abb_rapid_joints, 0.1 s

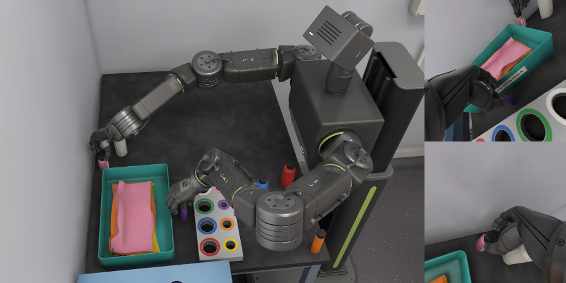R joints 92 4 -107 44 -115 69 -81, 728 -84 70, 15 14 -98, 70 -71 0, 35, tips 12 15 104, 17 63 105, 4 63 106, -11 63 102, -23 65 91. L joints 114 43 -124 126 54 -64 96, 485 135 79, 0 0 -100, -100 -1 0, 27, tips 12 -20 105, 18 -59 106, 3 -59 105, -11 -59 103, -24 -61 92. Torso joints 609. Base. Camera 510 853 1107, -10 -68 -73, -99 12 3
T_ROB_R: MoveAbsJ [91.5,3.9,-107.0,43.6,-115.4,68.5,-81.3], vmax, fine, tool0;
T_ROB_R: g_MoveTo 35.0;
T_ROB_R: Set_thumb [12.3,15.5,104.4];
T_ROB_R: Set_index [17.5,63.1,105.4];
T_ROB_R: Set_middle [3.6,63.1,105.6];
T_ROB_R: Set_ring [-10.7,63.3,102.3];
T_ROB_R: Set_little [-23.1,65.0,91.5];
T_ROB_L: MoveAbsJ [114.1,42.5,-124.1,126.3,53.7,-64.3,96.0], vmax, fine, tool0;
T_ROB_L: g_MoveTo 27.3;
T_ROB_L: Set_thumb [12.3,-19.6,104.7];
T_ROB_L: Set_index [17.8,-59.5,105.6];
T_ROB_L: Set_middle [3.5,-59.4,105.1];
T_ROB_L: Set_ring [-10.7,-59.1,102.5];
T_ROB_L: Set_little [-23.6,-60.8,92.1];
Set_torso [609.2];
Set_base [0.0,0.0,0.0];

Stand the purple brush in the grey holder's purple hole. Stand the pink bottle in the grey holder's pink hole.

T_ROB_R: MoveAbsJ [91.4,4.0,-107.1,43.8,-115.6,68.4,-81.1], vmax, fine, tool0;
T_ROB_R: Set_thumb [12.5,15.4,104.4];
T_ROB_R: Set_index [17.4,63.2,105.4];
T_ROB_R: Set_middle [3.6,63.2,105.6];
T_ROB_R: Set_ring [-11.0,64.1,101.9];
T_ROB_R: Set_little [-23.5,64.8,91.7];
T_ROB_L: MoveAbsJ [113.1,42.5,-124.3,126.1,52.4,-64.1,96.5], vmax, fine, tool0;
T_ROB_L: g_MoveTo 27.4;
T_ROB_L: Set_thumb [11.7,-19.6,104.6];
T_ROB_L: Set_index [17.8,-59.4,105.6];
T_ROB_L: Set_little [-23.6,-61.0,92.1];
Set_base [0.0,-0.1,0.0];
